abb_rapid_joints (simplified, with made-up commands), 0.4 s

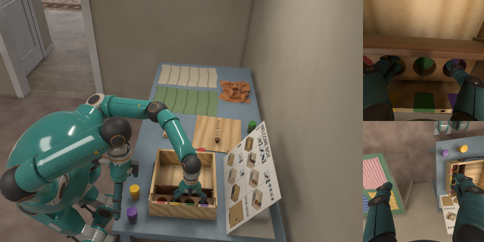R joints 24 145 33 72 140 -116 -68, 407 -336 387, 0 0 -100, 0 100 0, 126, tips 0 -75 146, 12 74 147, -12 74 147. L joints 138 20 -104 54 -59 76 63, 582 -94 33, 1 -3 -100, 100 9 1, 93, tips 0 56 145, 12 -54 146, -12 -54 147. Torso joints 329. Base. Camera 617 -838 1090, -9 77 -63, 99 14 4
T_ROB_R: MoveAbsJ [23.6,145.3,33.1,72.3,140.2,-115.8,-68.1], v10, fine, tool0;
T_ROB_R: g_MoveTo 126.1;
T_ROB_R: Set_thumb [0.0,-74.9,145.6];
T_ROB_R: Set_index [11.5,73.6,146.7];
T_ROB_R: Set_middle [-11.5,73.6,146.7];
T_ROB_L: MoveAbsJ [138.5,19.7,-103.8,54.2,-59.1,76.3,62.7], v10, fine, tool0;
T_ROB_L: g_MoveTo 92.8;
T_ROB_L: Set_thumb [0.0,55.6,145.1];
T_ROB_L: Set_index [11.5,-54.4,146.4];
T_ROB_L: Set_middle [-11.5,-54.2,146.6];
Set_torso [328.8];
Set_base [0.0,0.0,0.0];

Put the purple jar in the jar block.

T_ROB_R: MoveAbsJ [23.6,145.4,33.2,72.3,140.2,-115.9,-68.1], v10, fine, tool0;
T_ROB_L: MoveAbsJ [140.4,19.9,-104.0,53.5,-57.5,77.8,62.0], v50, fine, tool0;
T_ROB_L: g_MoveTo 93.7;
T_ROB_L: Set_thumb [0.0,55.9,145.0];
T_ROB_L: Set_index [11.5,-55.0,146.2];
T_ROB_L: Set_middle [-11.5,-54.2,146.3];
Set_base [-0.1,0.1,0.0];
